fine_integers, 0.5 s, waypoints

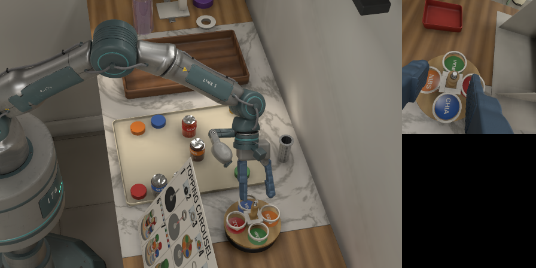R 722 26 148, 17 -58 -80, -94 -34 5, 56. Base. Camera 806 -996 1589, -13 63 -76, 97 23 3
72227,2625,14801,21814,-14970,6936,5598,0,0,0

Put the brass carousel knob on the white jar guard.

69606,14275,13932,16188,-25997,1079,5598,16,8,-1
